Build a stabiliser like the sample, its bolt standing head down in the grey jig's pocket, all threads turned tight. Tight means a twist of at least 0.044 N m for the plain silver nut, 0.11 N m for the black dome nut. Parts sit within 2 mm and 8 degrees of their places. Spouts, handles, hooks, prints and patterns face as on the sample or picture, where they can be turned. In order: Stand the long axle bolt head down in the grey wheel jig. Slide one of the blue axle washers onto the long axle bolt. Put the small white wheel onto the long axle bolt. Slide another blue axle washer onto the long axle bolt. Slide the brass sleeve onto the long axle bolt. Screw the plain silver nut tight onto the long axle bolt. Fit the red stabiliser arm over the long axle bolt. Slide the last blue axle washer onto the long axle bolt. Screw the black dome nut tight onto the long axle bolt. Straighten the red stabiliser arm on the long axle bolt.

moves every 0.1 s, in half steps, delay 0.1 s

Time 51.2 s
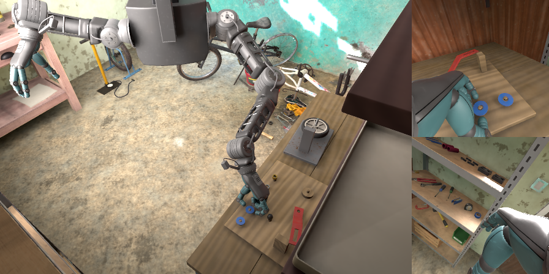C545 R362623439512599492451499413096t515488623i521606624m504606625r487607622e316605534 L529719375477592468423503564024t516480606i517427608m506457574r490459566e558665489

Lt500498500i500505500
Lt500497500i500505500
Li500505500
Lt501497500i501505500
Lt500501500i500501499
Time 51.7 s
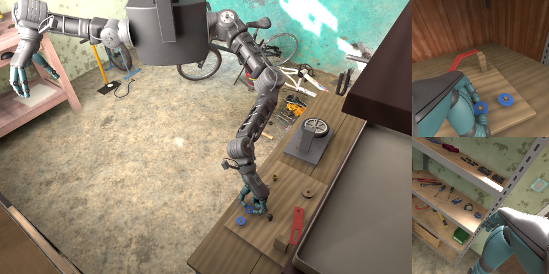C545 R362623439512599492451499413096t515488623i521606624m504606625r487607622e316605534 L529719375477592468423503564015t517475606i517434608m506457574r490459566e558665489

Lt500498499i501503498m500500498r500500498
Lm500500497r500500497
Lt500496499i500504499m500500497
Lm500500497r500500497
Lm500500497r500500497
